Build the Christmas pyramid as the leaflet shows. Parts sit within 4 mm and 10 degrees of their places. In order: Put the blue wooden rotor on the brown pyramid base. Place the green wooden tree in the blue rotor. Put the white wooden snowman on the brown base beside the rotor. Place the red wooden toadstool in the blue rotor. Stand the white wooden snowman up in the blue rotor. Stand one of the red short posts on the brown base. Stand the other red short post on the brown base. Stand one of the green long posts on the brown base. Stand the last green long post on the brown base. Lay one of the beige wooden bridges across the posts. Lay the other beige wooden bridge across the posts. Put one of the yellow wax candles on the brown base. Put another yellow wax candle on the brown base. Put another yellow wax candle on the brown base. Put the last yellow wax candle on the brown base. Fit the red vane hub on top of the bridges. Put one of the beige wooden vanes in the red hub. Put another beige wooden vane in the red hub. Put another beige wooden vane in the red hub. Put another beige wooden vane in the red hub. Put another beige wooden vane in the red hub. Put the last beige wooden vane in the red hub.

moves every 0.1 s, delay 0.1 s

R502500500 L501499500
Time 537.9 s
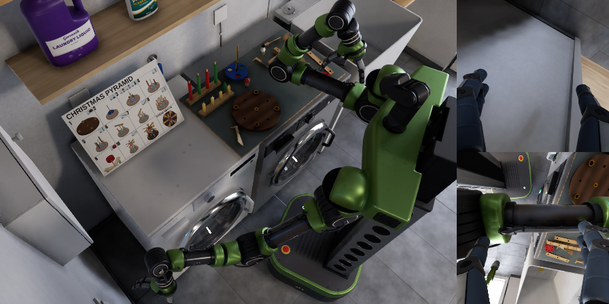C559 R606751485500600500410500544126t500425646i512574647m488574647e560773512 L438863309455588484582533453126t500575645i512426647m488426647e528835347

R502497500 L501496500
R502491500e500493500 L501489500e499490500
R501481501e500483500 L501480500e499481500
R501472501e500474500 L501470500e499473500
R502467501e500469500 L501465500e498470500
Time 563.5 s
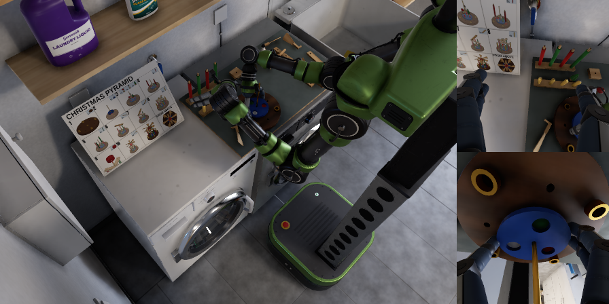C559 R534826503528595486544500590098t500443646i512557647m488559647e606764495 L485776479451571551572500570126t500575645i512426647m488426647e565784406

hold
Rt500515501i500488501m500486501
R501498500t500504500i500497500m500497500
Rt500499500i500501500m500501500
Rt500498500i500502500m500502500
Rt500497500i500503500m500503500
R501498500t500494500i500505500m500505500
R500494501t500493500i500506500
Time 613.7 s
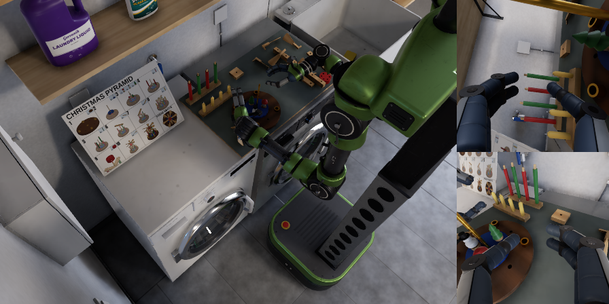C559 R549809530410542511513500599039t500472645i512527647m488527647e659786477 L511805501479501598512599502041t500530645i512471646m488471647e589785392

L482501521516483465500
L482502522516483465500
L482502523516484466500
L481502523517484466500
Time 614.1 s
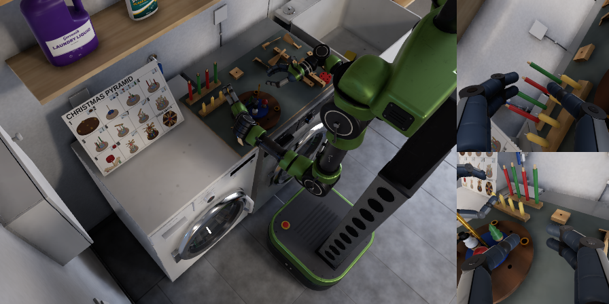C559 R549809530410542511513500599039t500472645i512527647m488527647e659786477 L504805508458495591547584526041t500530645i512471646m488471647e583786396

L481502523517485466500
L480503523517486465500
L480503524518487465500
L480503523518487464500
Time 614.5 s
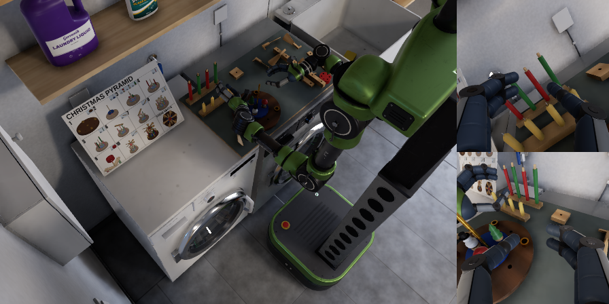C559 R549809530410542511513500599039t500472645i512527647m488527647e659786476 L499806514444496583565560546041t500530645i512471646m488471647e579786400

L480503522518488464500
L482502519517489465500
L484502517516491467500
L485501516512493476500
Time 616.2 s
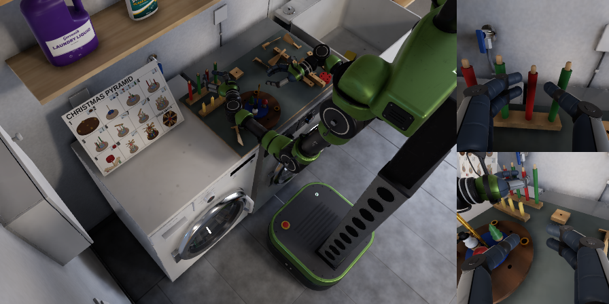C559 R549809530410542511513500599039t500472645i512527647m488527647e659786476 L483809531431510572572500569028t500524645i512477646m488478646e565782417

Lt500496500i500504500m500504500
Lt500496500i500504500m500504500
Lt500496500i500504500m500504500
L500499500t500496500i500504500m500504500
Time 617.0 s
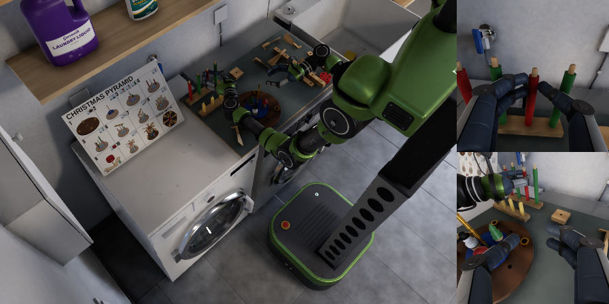C559 R549809530410542511513500599039t500472645i512527647m488527647e659786476 L482809533431510572572500569013t500515645i512485646m488486647e564781418

Lt500497499i500502499m500503499
Lt500491496i500505497m500507497
Lt500485494i500509496m500511496
Lt500485493i500510496m500511495
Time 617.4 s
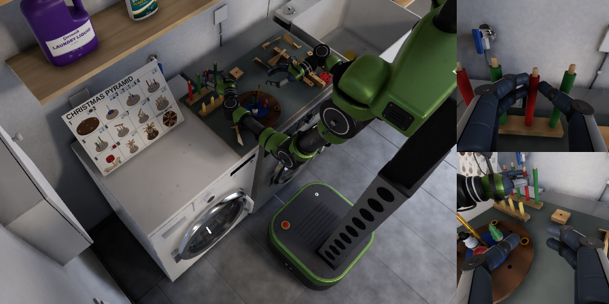C559 R549809530410542511513500599039t500472645i512527647m488527647e659786476 L482809533431510572572500569011t500515645i512487646m488487647e564781418

Lt500487494m500512495
Li500511496
hold
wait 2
L501491499
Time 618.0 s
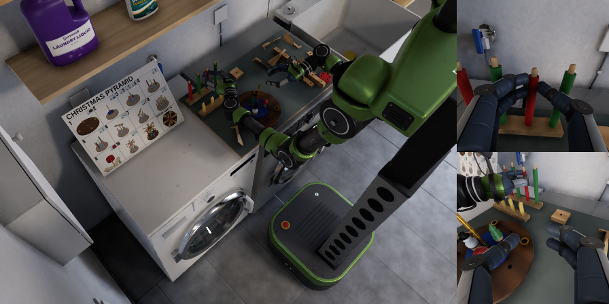C559 R549809530410542511513500599039t500472645i512527647m488527647e659786476 L482809533431510572572500569009t500513644i512487646m488487646e564781418

L501482498
L504471496500501500500
L508464493
L519457485500502500500
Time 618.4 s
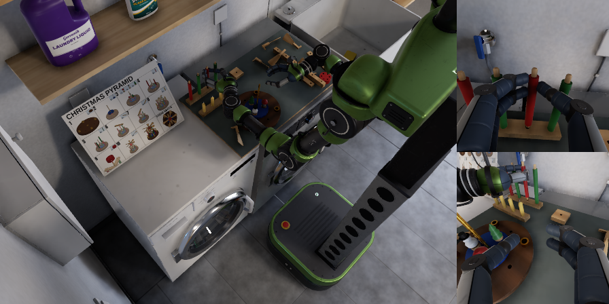C559 R549809530410542511513500599039t500472645i512527647m488527647e659786476 L482804532431510572572500569009t500513644i512487646m488487646e564782417

L530453478499503500500
L542451471499504500500
L550453468498505500500
L558458467499505500500
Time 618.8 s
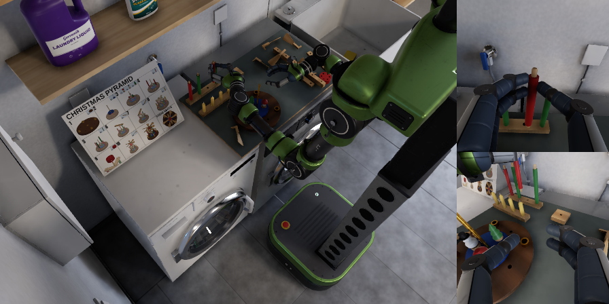C559 R549809530410542511513500599039t500472645i512527647m488527647e659786476 L491790526434512574574501567009t500513644i512487646m488487646e571784410

L563464468499506500500
L566473470499506500500
L566484473500506500500
L560500479501506500500
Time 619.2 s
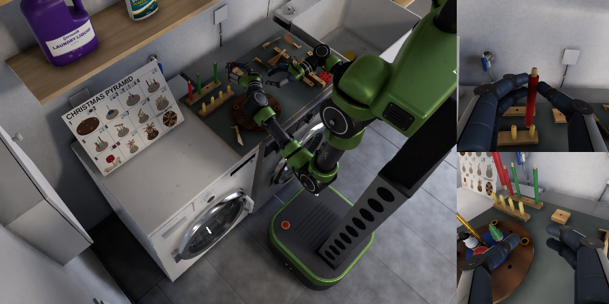C559 R549809530410542511513500599039t500472645i512527647m488527647e659786476 L513779516439513578579502562009t500513644i512487646m488487646e585786394

L549516485501505501500
L533533493502505501500
L517546499502504501500
L505550502502503500500
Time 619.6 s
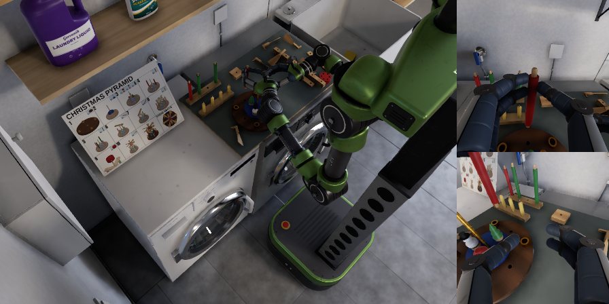C559 R549809530410542511513500599039t500472645i512527647m488527647e659786477 L525785513442512581581501558009t500513644i512487646m488487646e590785387

L497547503502502500500
L495538502
L497529501
L499519500
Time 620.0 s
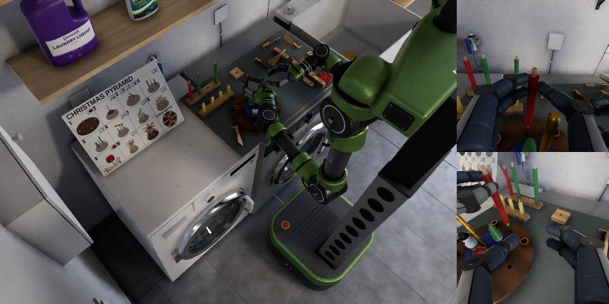C559 R549809530410542511513500599039t500472645i512527647m488527647e659786477 L524800514444510582583500556009t500513644i512487646m488487646e589785387

hold
hold
hold
hold
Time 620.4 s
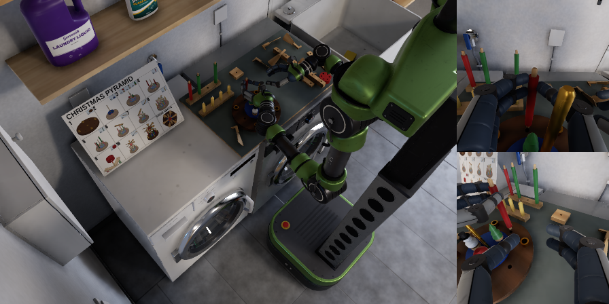C559 R549809530410542511513500599039t500472645i512527647m488527647e659786477 L524803514444510582583500556009t500513644i512487646m488487646e589785388

hold
L501500498
L500500497501500499500
L500502496
L500504497
L500505498
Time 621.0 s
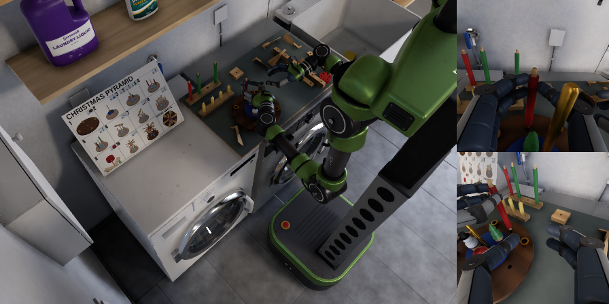C559 R549809530410542511513500599039t500472645i512527647m488527647e659786477 L524803514444510582583499556009t500513644i512487646m488487646e589785388

L501506499
L501506499
L501506499
L500506499
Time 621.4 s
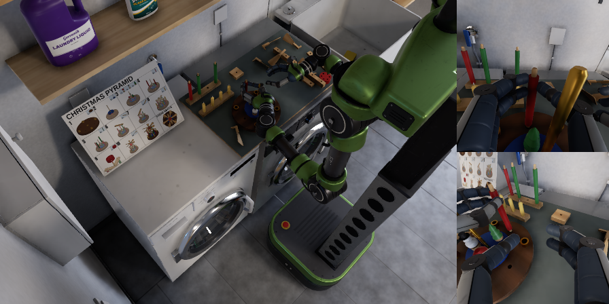C559 R549809530410542511513500599039t500472645i512527647m488527647e659786477 L524805514444510582583499556009t500513644i512487646m488487646e589785388

L500506499
L500506499
L501506499
L501505499
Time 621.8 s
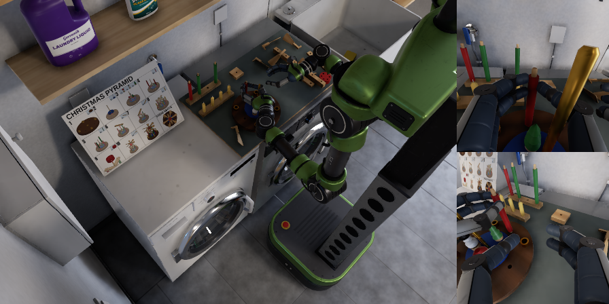C559 R549809530410542511513500599039t500472645i512527647m488527647e659786477 L524807514444510582583499556009t500513644i512487646m488487646e589785388

hold
hold
Lt500488495
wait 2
R509499494499502497500 Lt500494498i500506498m500506498
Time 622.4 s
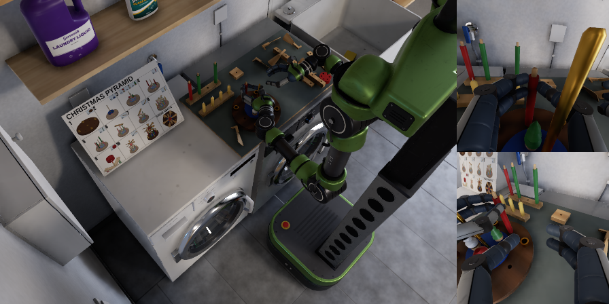C559 R549809530410542511513500599039t500472645i512527647m488527647e659786477 L524808514444510582583499556009t500513644i512487646m488487646e589785388

R520499487498505494500 L501499499t500500499i500501500m500501500
R536498475497511488500 L501499498t500501500i500498500m500498500
R549497466495516482500 Lt500502500i500497500m500497500
R558497461494519479500 Lt500503500i500496500m500496500
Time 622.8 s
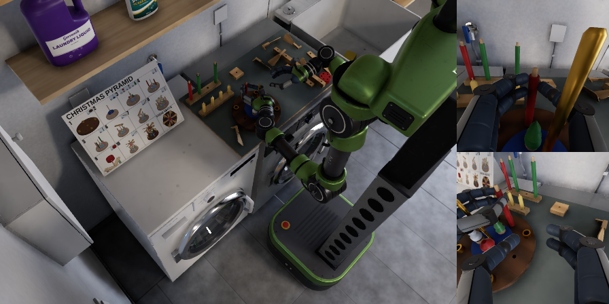C559 R556809526414549516519501598039t500472645i512527647m488527647e663786472 L524808514444510582583499556012t500515645i512485646m488486647e589785388

R559496461493520478500 L502499498t500509500i500492500m500491500
R551497467495517482500 L505499492t500513501i500487500m500487500
R538497475496512487500 L509498486
R524498485 L513495481t500507501
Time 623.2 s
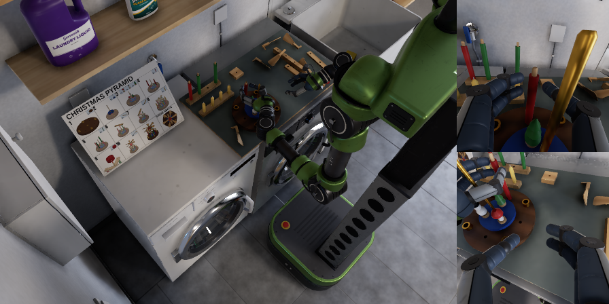C559 R573809515431567528538501593039t500472645i512527647m488527647e678783458 L525808512444510582583499556031t500525645i512476646m488476647e589785388

L514490481
L512480488t500502500
L507466499501500499500
L498449510501499499500
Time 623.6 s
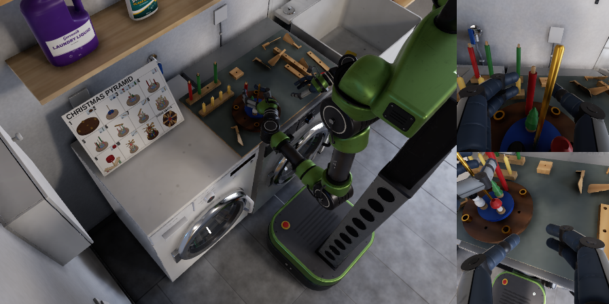C559 R577808513435570529541500591039t500472645i512527647m488527647e683781454 L529803508444510582583499556041t500530646i512471646m488471647e593784381

L489438517501498498500
L476437518502497499500
L463445515502496499500
L449464508502495500500
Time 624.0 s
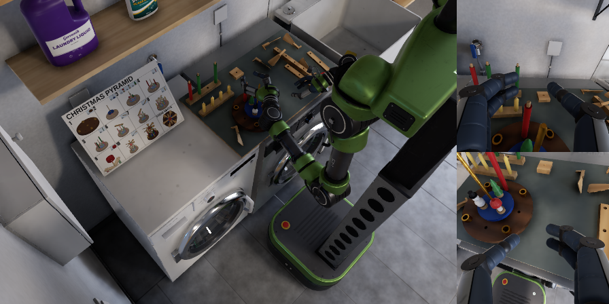C559 R578808513435570529541500591039t500472645i512527647m488527647e683781454 L523785513442510581581497558041t500530646i512471646m488471647e590785386

L438484501502494501500
L432507493502494503500
L429525487503494504500
L431539482503494504500
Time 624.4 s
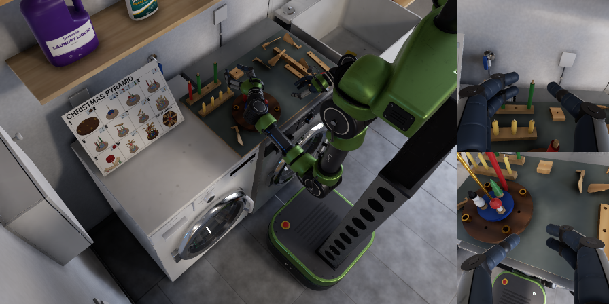C559 R577808513435571529541500591039t500472645i512527647m488527647e683781454 L506783513438508578578497562042t500530646i512471646m488471647e586786393

L434548481502494504500
L437553482502494504500
L440554485502494504500
L447548492501495504500
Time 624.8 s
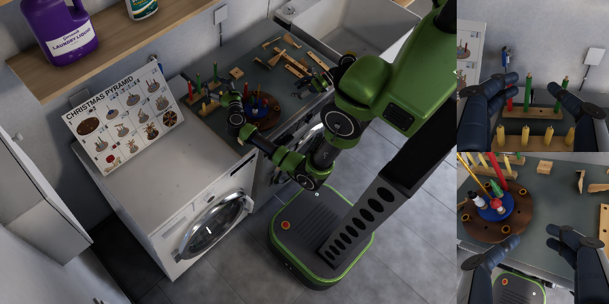C559 R577808513435571529541500591039t500472645i512527647m488527647e683781454 L483799507433502575575499567042t500530646i512471646m488471647e576785402

L454537500501496503500
R501500499500501500500 L464523508
L474512513
L484504511
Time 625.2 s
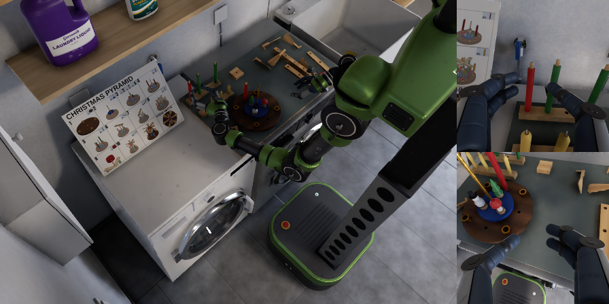C559 R577809513435571529542500591039t500472645i512527647m488527647e683781454 L471808507431500572572500569042t500530646i512471646m488471647e567784407

R501499499500500500500
hold
hold
hold
L499499503t500496500i500504500m500504500
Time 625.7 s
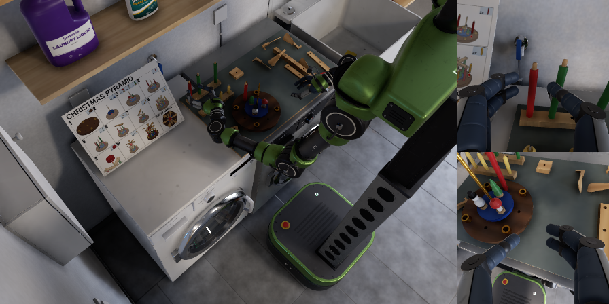C559 R577808512436571529542500591039t500472645i512527647m488527647e683781454 L468809509431500572572500569042t500530646i512471646m488471647e562782411

L497499506t500495500m500505500
L493499511t500495500i500504500m500505500
L490499513t500495500i500504500m500505500
L489499513t500495500i500504500m500505500
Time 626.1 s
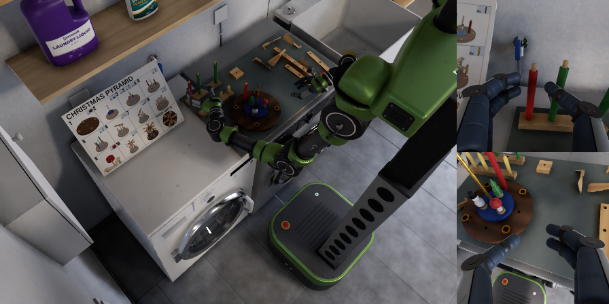C559 R577808513436571529542500591039t500472645i512527647m488527647e683781454 L467809512431500572572500569032t500525646i512475646m488476647e560781413

L491500510t500495500i500504500m500505500
L494499507t500495500i500504500m500505500
Lt500495500i500504500m500505500
L498499502t500495500i500504500m500505500
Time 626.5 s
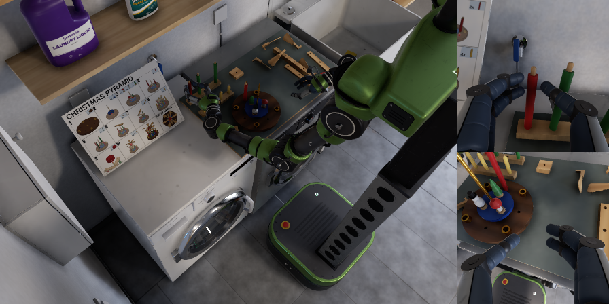C559 R577809513436571529542500591039t500472645i512527647m488527647e683781454 L464809515431500572572500569020t500519646i512480646m488482647e556780415

Lt500495500i500504500m500505500
Lt500495500i500504500m500505500
L501499499t500495500i500504500m500505500
Lt500500499i500504501m500500499
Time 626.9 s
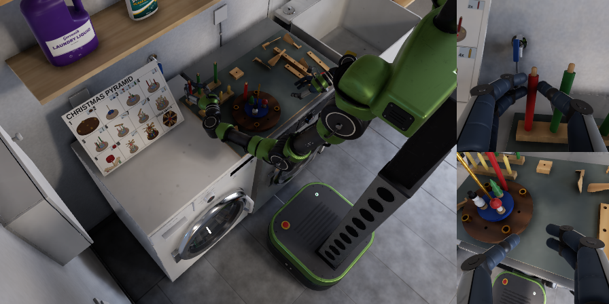C559 R577808512436571529542500591039t500472645i512527647m488527647e683781454 L464809515431500572572500569013t500515646i512484646m488485647e556780416

Lt500501499i500504500m500500499
Lt500498499i500499500m500503499
Lt500492497i500503498m500507498
Lt500486495i500507497m500511497
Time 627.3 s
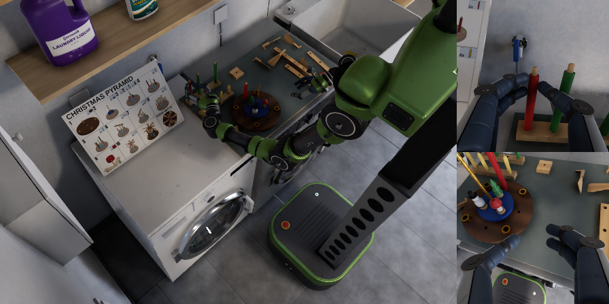C559 R577808513436571529542500591039t500472645i512527647m488527647e683781454 L464809515431500572572500569011t500514645i512486647m488486647e556780415

Lt500484493i500511495m500513495
Li500511496m500514495
Lt500487495
hold
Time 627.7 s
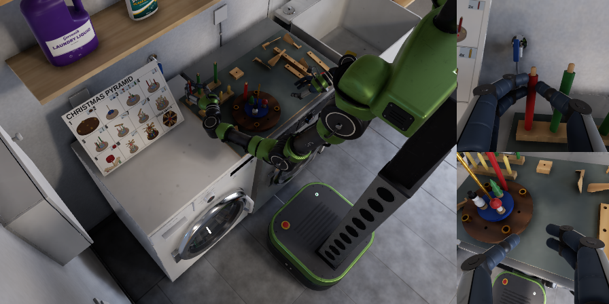C559 R577808513436571529542500591039t500472645i512527647m488527647e683781454 L464809515431500572572500569008t500512644i512486646m488487647e556780415

hold
hold
L500490500
L501480499
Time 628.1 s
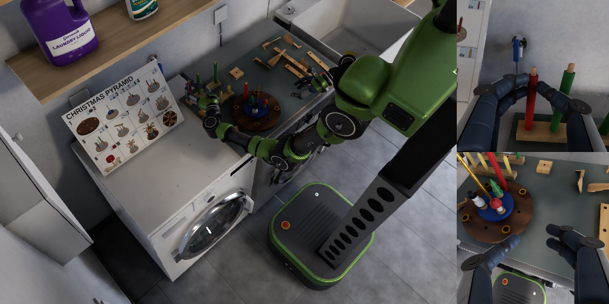C559 R577808512436571529542500591039t500472645i512527647m488527647e683781454 L464809515431500572572500569008t500512645i512487646m488487647e556780415

L506471496
L514465491499501501500
L529463483498503501500
L544464475497504502500
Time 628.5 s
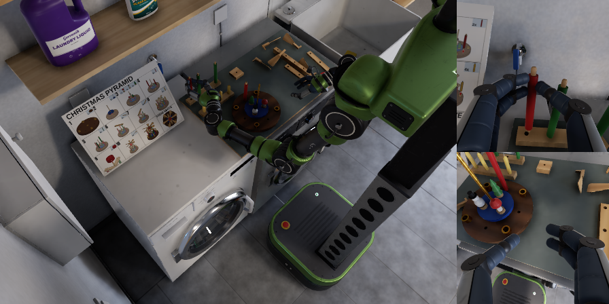C559 R577809513436571529542500591039t500472645i512527647m488527647e683781454 L466801514431500572572501569008t500512645i512487646m488487647e559781413

L558467469497504502500
L567471465496504502500
L573475465496505502500
L575478466496506503500
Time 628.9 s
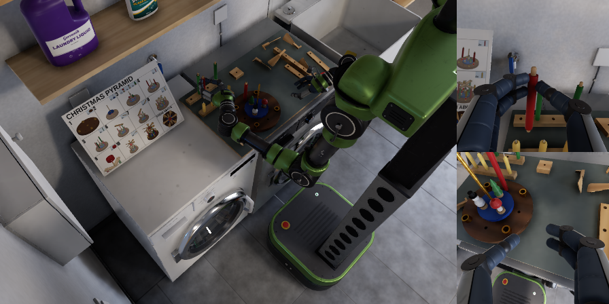C559 R577808512436571529542500591039t500472645i512527647m488527647e683781454 L483792505434503575575504566008t500512645i512487646m488487647e574785403

L577482468497506503500
L578485470497506502500
L580489472497507502500m500514494
L581492474498507501500
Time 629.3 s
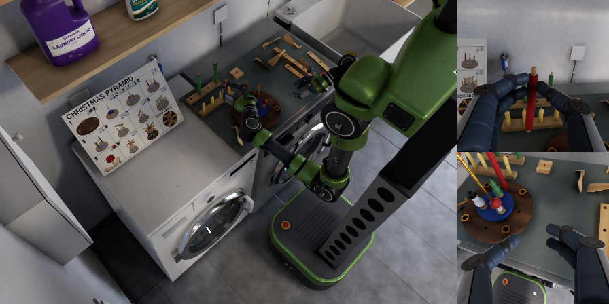C559 R577809513436571529542500591039t500472645i512527647m488527647e683781454 L509786495439505579579509560008t500512645i512487646m488487647e596784386

L582498478499508500500
L581504481501510499500
L577514485504511497500
L570525489507513496500
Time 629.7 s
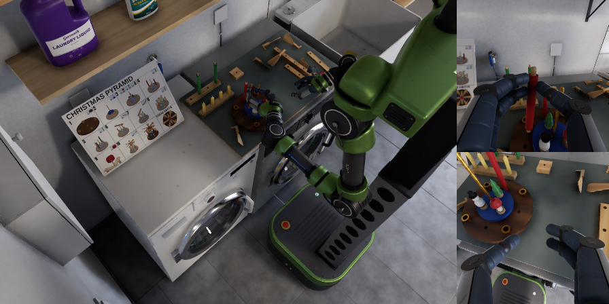C559 R578808512436571529542500591039t500472645i512527647m488527647e683781454 L531786490446506584584509554008t500512645i512487646m488487647e606780374

R500500500 L553534492508512496500
L535540495507511496500
L519537497505508497500
L509531499
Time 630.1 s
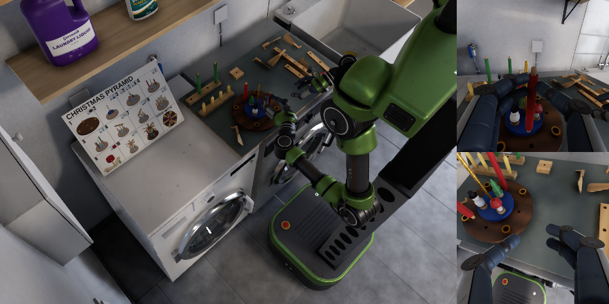C559 R577808512436571529542500591039t500472645i512527647m488527647e683781454 L548797488457501590590501543008t500512645i512487646m488487647e608776365

L503520500
L501511500
hold
hold
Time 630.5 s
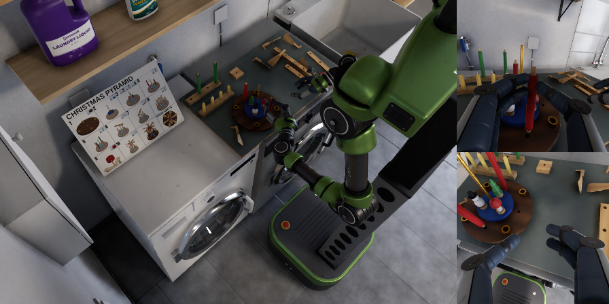C559 R577809513436571529542500591039t500472645i512527647m488527647e683781454 L549803488459500591591500541008t500512645i512487646m488487647e608777366

hold
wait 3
L500500500t500487495m500515493
hold
hold
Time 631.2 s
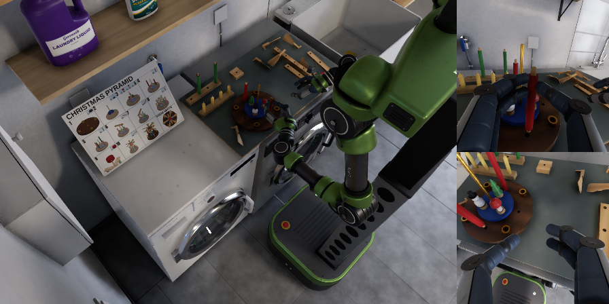C559 R577809513436571529542500591039t500472645i512527647m488527647e683781454 L549803488459500591591500541008t500512645i512487646m488487647e608777366

L500501499500500501500
L500502498501500502500
L501503497501500503500
L501504497
